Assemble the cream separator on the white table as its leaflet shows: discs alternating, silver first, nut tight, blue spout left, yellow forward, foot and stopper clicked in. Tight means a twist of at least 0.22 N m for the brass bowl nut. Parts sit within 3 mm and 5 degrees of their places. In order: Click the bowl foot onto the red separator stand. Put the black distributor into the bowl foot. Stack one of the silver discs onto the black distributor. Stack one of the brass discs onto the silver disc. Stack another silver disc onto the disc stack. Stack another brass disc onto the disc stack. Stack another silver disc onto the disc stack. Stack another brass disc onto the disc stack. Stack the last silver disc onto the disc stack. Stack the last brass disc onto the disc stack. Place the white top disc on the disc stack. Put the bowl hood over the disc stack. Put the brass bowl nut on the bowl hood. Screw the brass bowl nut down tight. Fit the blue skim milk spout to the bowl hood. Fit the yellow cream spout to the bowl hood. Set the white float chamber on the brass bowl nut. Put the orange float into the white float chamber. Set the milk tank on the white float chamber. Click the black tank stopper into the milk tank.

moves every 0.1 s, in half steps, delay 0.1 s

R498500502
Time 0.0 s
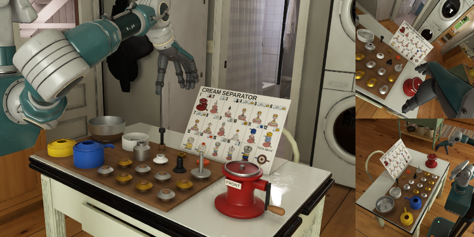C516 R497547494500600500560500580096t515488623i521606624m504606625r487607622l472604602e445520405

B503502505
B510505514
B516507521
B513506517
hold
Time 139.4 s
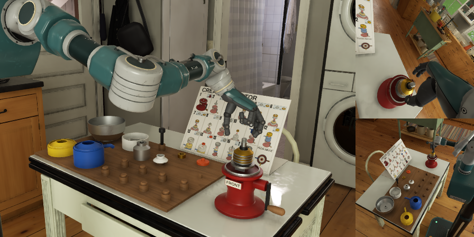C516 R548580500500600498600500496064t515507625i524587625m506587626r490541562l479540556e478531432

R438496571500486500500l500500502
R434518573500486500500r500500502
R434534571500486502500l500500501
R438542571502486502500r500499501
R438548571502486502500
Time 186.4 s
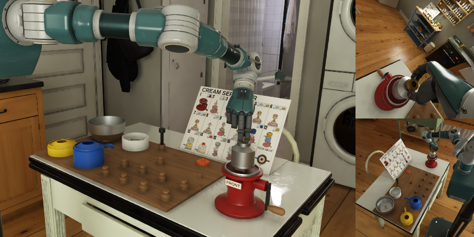C516 R551582498500600500485500401033t515522624i524570625m507569624r490543555l478542551e500506469

R496498501502396498500i500504501m500504501r500499504l500499503
R496498499502396498500m500502501r500498504l501498505
R498498498500396500500r500499505l500499504
R498498498500396500500
R496498499502396498500m500501500r500501503
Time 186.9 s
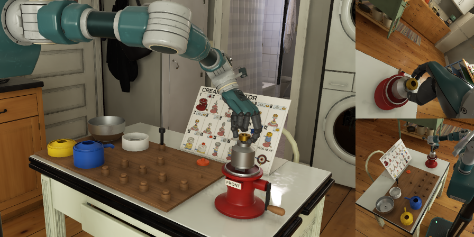C516 R550582498499600500568500427040t515519624i524575626m507574625r490540562l478539557e493505448

R496498499502396498500r500500502l501500502
R495498497502398500500e448506428
R496498499502406500500
R498498498504412499500
R500496498502424500500e483486477
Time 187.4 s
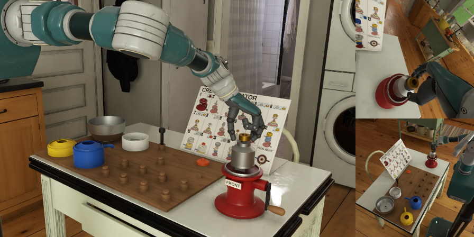C516 R549582499500600499597501522041t515519624i524575626m507575625r490540566l479539560e481506428

R500494498502438500500
R498498500502444500500
R498500498502446500500
R500498498502446500500
R498498500502446500500
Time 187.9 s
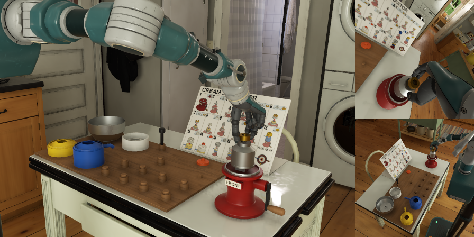C516 R549582498499600499573501569041t515519624i524575626m507575625r490540566l479539560e478503425

R496500501500446500500
R494500501500444498500
R494498501502444498500
R496498503502452500500
R496498503500474500500
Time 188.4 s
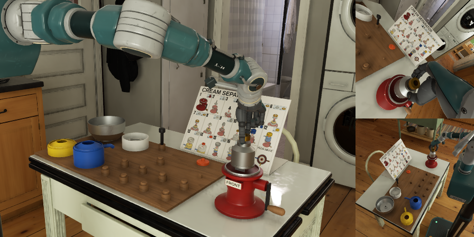C516 R549582498500600500525500597041t515519624i524575626m507575626r490540566l479539560e481505429

R496498501500492500500
hold
hold
hold
hold
R498496500500502500500t500504500i500495500m500496500
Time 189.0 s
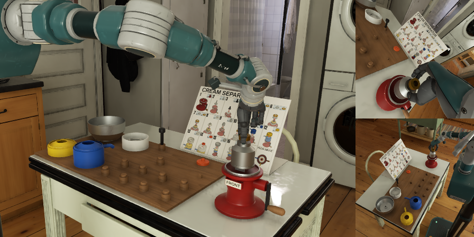C516 R549582498500600500518500598041t515519624i524575626m507575625r490540566l479539560e483505431

R498494500500504500500t500505500i500494500m500495500
R496494501500504500500i500494500m500495500
R496496501500506500500t500504500i500494500m500494500
R496496499500508500500t500503500m500500499
R496498499500512500500t500504500i500499499
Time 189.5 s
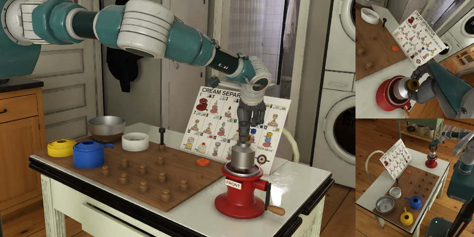C516 R550582499500600500522500598030t515524624i524568626m507571626r490540566l479539560e483505431

R495498497500526500500t500499500i499497499m500498499
R497498496498542498500t501506499i499494499m500493499r500500499l500500499
R498498498498552498500t501511497i498490498m499490498r500500497l500500497
R497498496500554500500t501513496i498489497m499490497
R497498494500556500500t501514496m499490497r500500497l501500497
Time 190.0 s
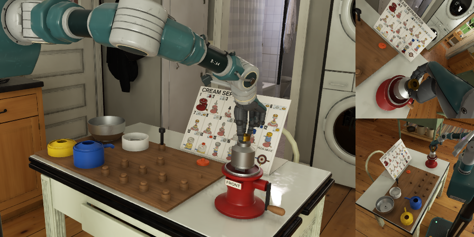C516 R549582499500600499553501585026t515527624i524567626m506570626r490540564l479539558e480504427

R497498494500556500500t501515496i498489497m500489497r500500497l501501497
R497498494500556500500
R499498494498558500500r500500497l500500498
R499500492498560500500r500500497l500500498
R499500492498570498500
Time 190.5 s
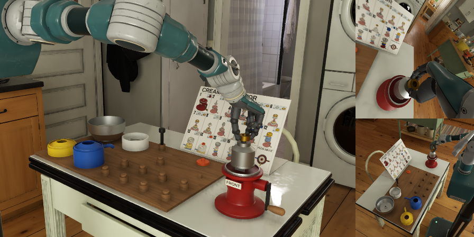C516 R549582499499600501588500547025t516528624i524567626m506570626r490540560l479540554e479501426

R499500492498584500500
R498500490498594500500t499514496r499501498l500501498
R498502490496600501500
R497502493496604501500
R497500493496604503500t497516495m500492496r500502499l500501499
